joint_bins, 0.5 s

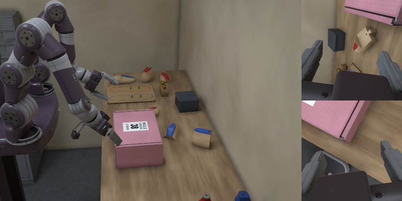R joints 18 9 12 139 -93 -26 41, 383 -190 202, 42 33 -85, 62 -79 0, 94. L joints 13 -5 44 142 -17 -58 -90, 389 204 210, 84 -7 -53, -53 5 -85, 94. Torso joints 716. Base. Camera 421 -1293 949, 10 88 -47, 99 -11 0

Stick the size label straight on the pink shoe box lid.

done
